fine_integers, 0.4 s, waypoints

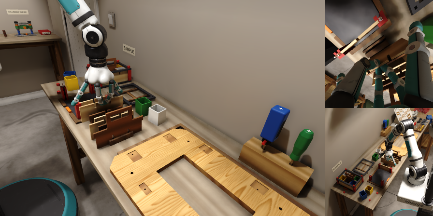R 398 -342 105, 0 -1 -100, -17 -99 1, 2, tips 0 -8 146, 101 -33 140, 5 8 146, -6 8 147, -101 -32 140. Base. Camera 19 -942 484, 68 53 -51, 64 -77 7
39770,-34233,10499,31244,-2706,20,175,0,-789,14572,10056,-3276,13952,549,758,14644,-555,755,14651,-10060,-3242,13959,0,0,0

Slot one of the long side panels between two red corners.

39512,-33328,17717,31337,-1437,1,2154,0,1997,12328,10037,-3266,13999,-1101,-1483,12538,1097,-1485,12544,-10096,-3259,13940,-4,-23,0
